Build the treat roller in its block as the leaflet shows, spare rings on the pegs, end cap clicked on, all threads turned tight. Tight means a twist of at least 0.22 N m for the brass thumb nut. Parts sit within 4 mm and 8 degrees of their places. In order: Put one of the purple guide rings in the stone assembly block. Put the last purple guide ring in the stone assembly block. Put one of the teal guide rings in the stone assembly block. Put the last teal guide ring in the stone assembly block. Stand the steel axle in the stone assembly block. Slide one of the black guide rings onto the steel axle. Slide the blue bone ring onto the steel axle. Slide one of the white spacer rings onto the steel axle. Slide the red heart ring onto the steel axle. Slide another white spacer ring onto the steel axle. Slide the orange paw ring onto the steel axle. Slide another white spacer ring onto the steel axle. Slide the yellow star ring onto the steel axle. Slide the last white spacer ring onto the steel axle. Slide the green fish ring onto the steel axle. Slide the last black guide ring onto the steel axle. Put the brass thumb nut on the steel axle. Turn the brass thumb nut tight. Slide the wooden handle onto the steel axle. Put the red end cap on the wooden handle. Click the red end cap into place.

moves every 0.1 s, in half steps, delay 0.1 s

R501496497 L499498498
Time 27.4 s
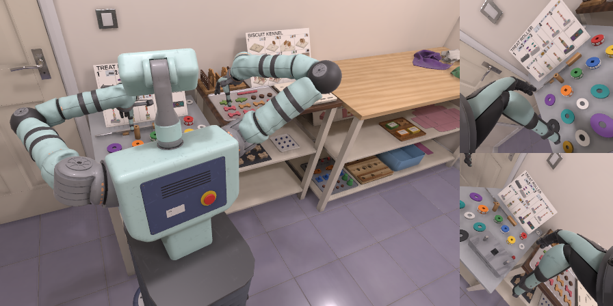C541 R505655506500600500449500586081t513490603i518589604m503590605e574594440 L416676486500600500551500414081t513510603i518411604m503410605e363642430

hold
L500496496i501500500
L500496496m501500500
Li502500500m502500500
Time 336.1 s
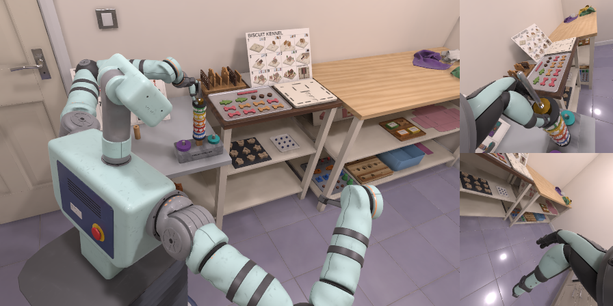C541 R595671377500600500563500578081t513490603i518589604m503590605e547652299 L481665517536593492472503404018t512482605i512440606m506463562e384634499

Lt501494499i501507499
Lt502482495i503519494m500500498
Lt503471489i505530488m500500497
Lt503469488i505531486
Lt503469487i506532486m500500497
L497496499500502500500m500500497
L497498499500510500500
L497498499500520500500m500500497
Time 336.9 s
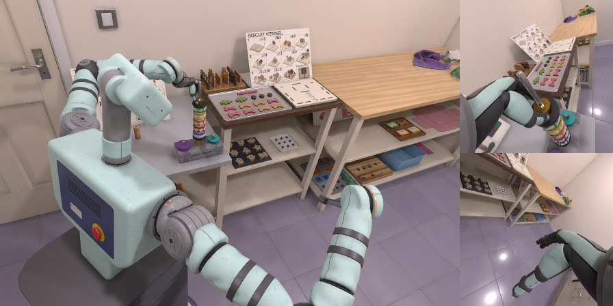C541 R595671377500600500563500578081t513490603i518589604m503590605e547652299 L481665517535593492472503404014t513479604i512442605m506463558e384634499

L498496501499532498500
L499496503499540498500
L498496501500536500500t499469487m500500498
L500496500500526500500
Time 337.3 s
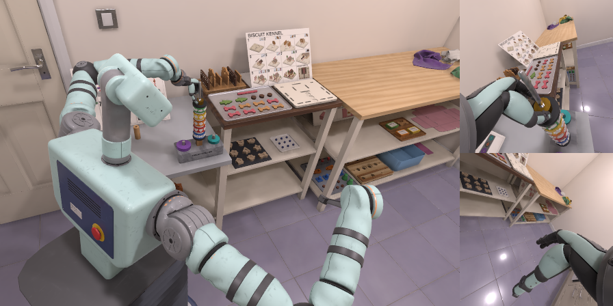C541 R595670378500600500563500578081t513490603i518589604m503590605e547652299 L481665517533593484452503413015t517480604i512442605m506463555e381636499

L499496498500514500500
Lt497469487i506531486m500499498
L498496496499502498500
hold
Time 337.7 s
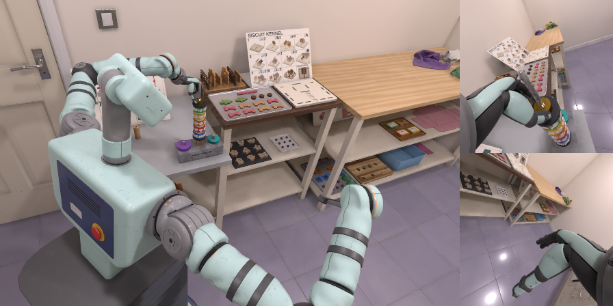C541 R595670378500600500563500578081t513490603i518589604m503590605e547652299 L481665517531593481442503419015t517480604i512442605m506463554e380637499

hold
L501496497500512500500t496469487
L501496497500526500500
L500496500498538501500
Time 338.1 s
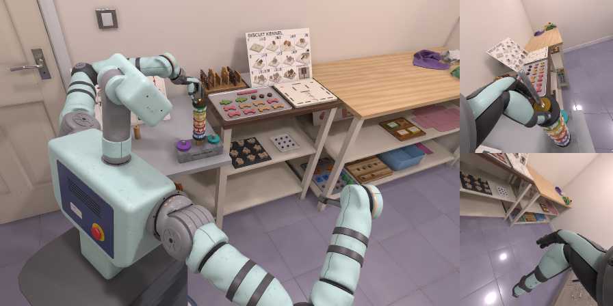C541 R595670378500600500563500578081t513490603i518589604m503590605e547652299 L481665517531593480439503421015t516480604i512442605m506462552e379638499

L500496500498546501500
L502496499500540500500
L501496497502530499500t496469487i506532486
L498496496500518500500
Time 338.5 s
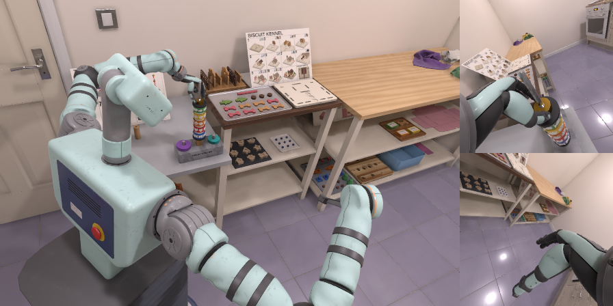C541 R595670378500600500563500578081t513490603i518589604m503590605e547652299 L481665518524593472419503441015t516480604i512442605m506462552e381640499

hold
L498496496t495469487
hold
hold
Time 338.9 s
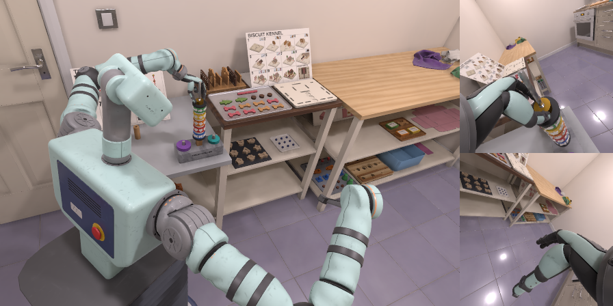C541 R595670378500600500563500578081t513490603i518589604m503590605e547652299 L481665517522593470415503447015t516480604i512442605m506462552e382641499

L499496498500512500500
L501496497500524500500
L501496497500536500500t494469487i506532485
L501496497500546500500
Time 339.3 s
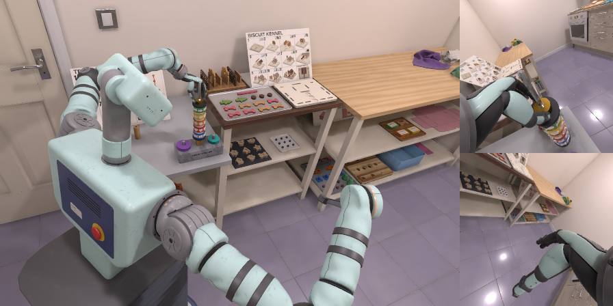C541 R595670378500600500563500578081t513490603i518589604m503590605e547652299 L481665518519593469411503454015t515480604i512442605m506462552e383642500

L501496497500542500500
L501498497500530500500
L499496498500518500500
L498496496
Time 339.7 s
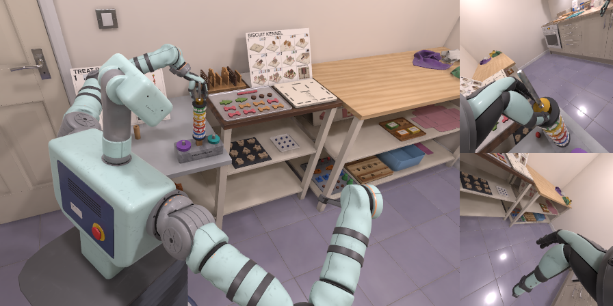C541 R595670378500600500563500578081t513490603i518589604m503590605e547652299 L482665518510593464402503480016t514480604i512442605m506462552e390645501

hold
Lt500469487i505531485
Lt504470488
hold
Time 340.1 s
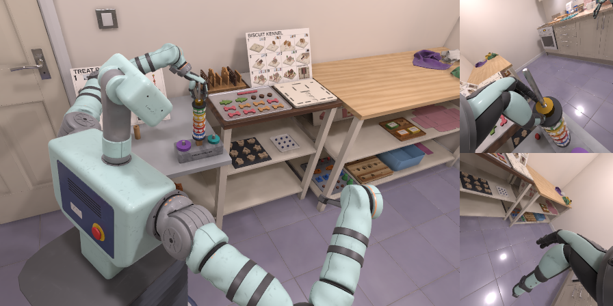C541 R595670377500600500563500578081t513490603i518589604m503590605e547652299 L482665517509593464402503483011t506477603i513445605m506462552e391645501

Lt504492498i501510496
Lt499521507i498488503
Lt499523507i498487503
Lt499519505
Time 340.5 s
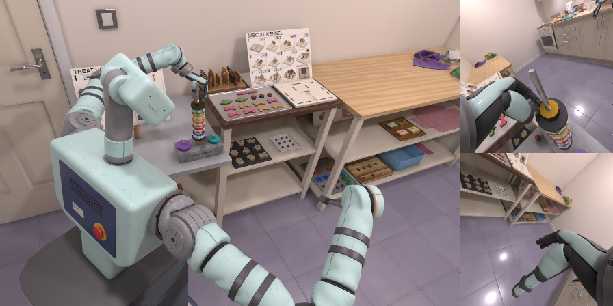C541 R596671378499600500563500578081t513490603i518589604m503590605e546652299 L483665518509593464401503483000t507460598i515454602m506462552e391645501

Lt501518504i499493501
Lt501519505i499495501
Lt504529505i500491501m500501504
Lt505532505i500492501m500502506
